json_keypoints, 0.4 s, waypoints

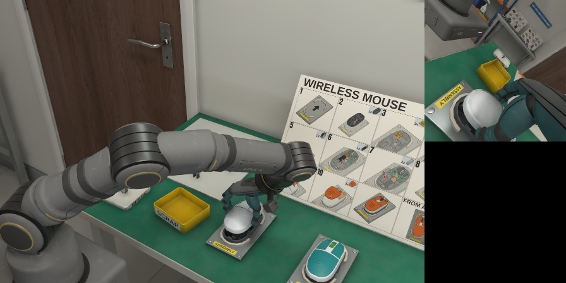R 395 -242 58, 0 3 -100, 1 100 3, 52, tips 13 9 104, 17 74 105, 3 74 105. Base. Camera -257 -627 756, 68 48 -55, 56 -83 -2
{"arm": {"points": [394.7, -246.0, 177.5, 394.3, -278.2, 56.4, 394.9, -205.9, 58.7], "thumb": [13.1, 8.7, 104.4], "index": [17.0, 73.7, 105.3], "middle": [3.4, 73.8, 105.4]}, "base": [0.0, 0.0, 0.000]}

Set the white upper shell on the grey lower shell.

{"arm": {"points": [393.4, -247.1, 170.0, 392.9, -272.1, 49.2, 393.3, -214.4, 51.0], "thumb": [13.8, 20.1, 103.4], "index": [17.6, 66.5, 105.4], "middle": [3.6, 69.6, 104.9]}, "base": [-0.2, -0.1, 0.000]}
